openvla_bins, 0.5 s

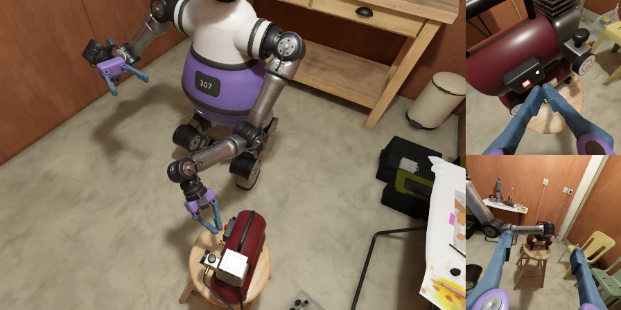R -334 -230 860, 71 62 -34, -69 51 -51, 100. L -51 227 819, 46 86 19, -73 49 -48, 0. Camera 1415, 5 -62 -78

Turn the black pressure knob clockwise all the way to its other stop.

128 128 128 128 128 128 255 106 141 83 130 61 109 69
